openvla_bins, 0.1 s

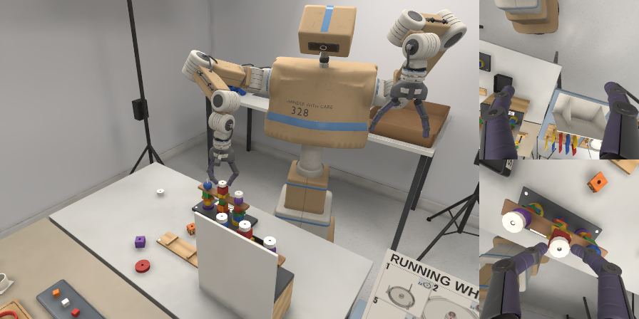R -62 81 1204, -1 87 49, -98 -11 17, 33, tips 0 -25 146, 0 24 147. L 465 -86 962, -2 88 47, 96 15 -23, 126, tips 0 75 146, 0 -74 147. Base. Camera 1630, 1 -87 -49

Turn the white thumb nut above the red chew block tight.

128 128 128 129 93 108 66 128 128 128 128 128 128 128 128 128 128 128 128 255 128 128 128 128 128 128 128 128 128
